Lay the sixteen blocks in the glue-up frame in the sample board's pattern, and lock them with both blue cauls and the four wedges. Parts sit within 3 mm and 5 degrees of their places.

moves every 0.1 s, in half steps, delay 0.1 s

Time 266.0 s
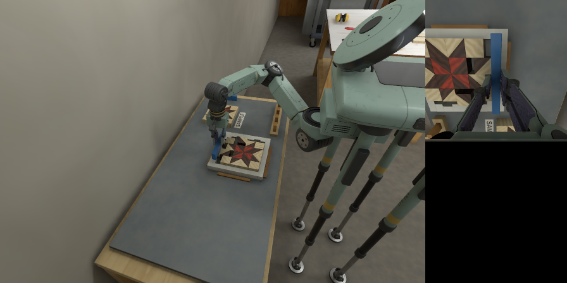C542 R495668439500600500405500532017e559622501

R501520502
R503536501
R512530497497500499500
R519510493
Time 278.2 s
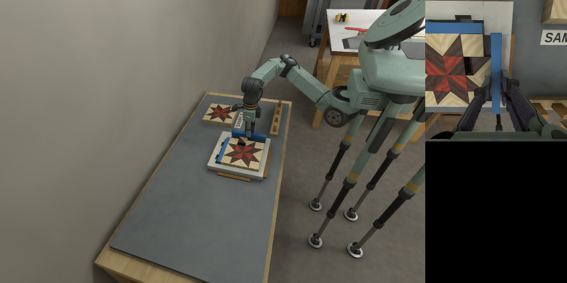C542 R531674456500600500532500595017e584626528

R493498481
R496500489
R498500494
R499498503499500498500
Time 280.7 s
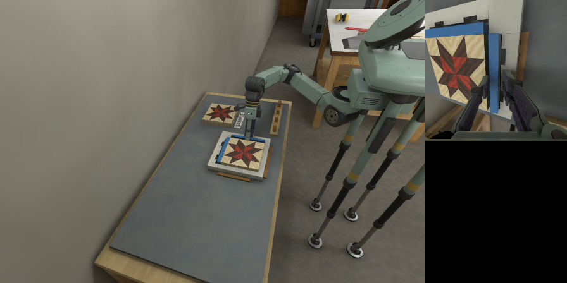C542 R531679456488593466530536588026e596645543

hold
R503488501
R506466504502500499500
R525456514507500497517
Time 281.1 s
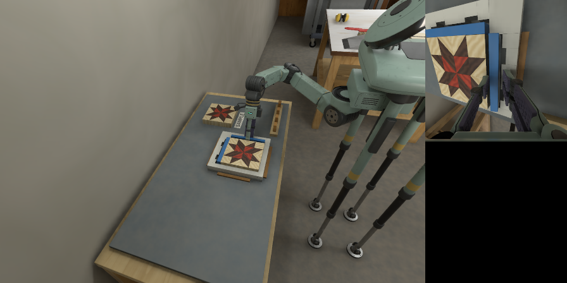C542 R531679456488593466530536589026e596644543

R552460528515500494500
R585474545522502491500e549464515
R615488561530502488500
R624500567532500487500
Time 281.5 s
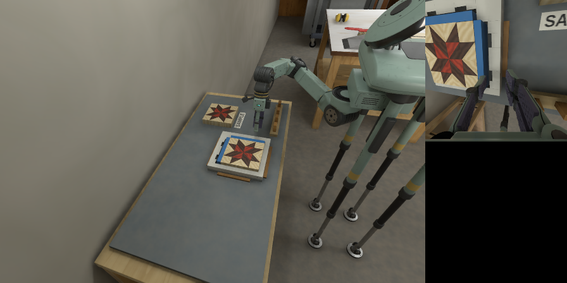C542 R542670462491597476532526591038e603637544

R615508561532500487500
R588510547523500488500
R552510528514500492500
R525508514509500494500
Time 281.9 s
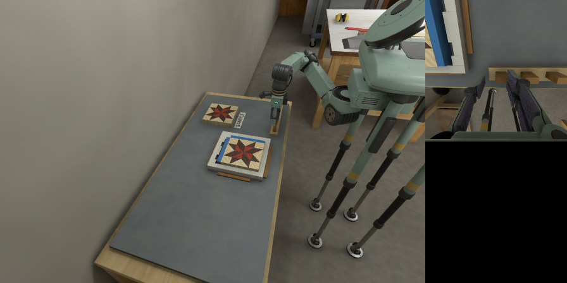C542 R565671475498600497533504594043e619631548

hold
R503502501
hold
hold
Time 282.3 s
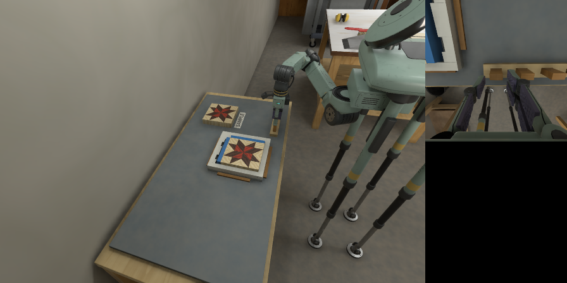C542 R568672477500600500534500594043e621630548

R500520500
R500538500500500500496
R500536500
R500520500498502501478
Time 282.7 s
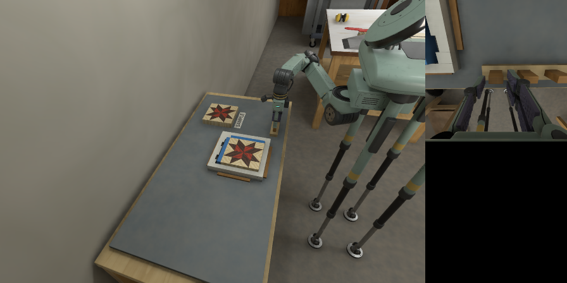C542 R568678477500600500533499594042e621632548

hold
R500500500500500500500
hold
hold
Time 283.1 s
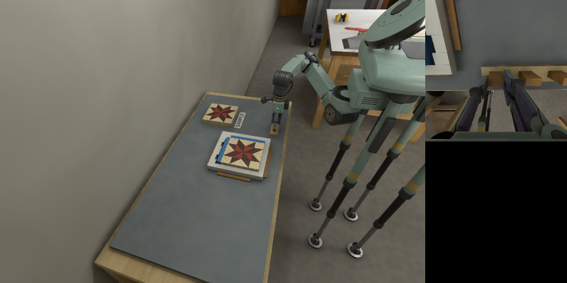C542 R568679477500600500534500594029e621633549

hold
R500478500500500500490
R495452498
R475428491498500501500e474470483
